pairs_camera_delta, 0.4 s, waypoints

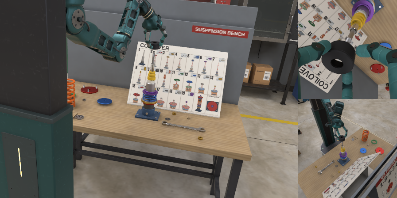R 22 -280 1451, 6 77 63, -100 9 -2, 49, tips 0 -37 153, 21 12 149, -33 19 153. Base. Camera 692, 9 -92 -37

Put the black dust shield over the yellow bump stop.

position x=-7 y=+82 z=+33 rotation rx=-0.1 ry=+0.4 rz=+0.2 grip=-15 thumb thumb_x=+0 thumb_y=+10 thumb_z=-2 index index_x=+0 index_y=+0 index_z=+0 middle middle_x=+13 middle_y=-7 middle_z=-3 | base forward=+0 left=+0 turn_left=+0.0
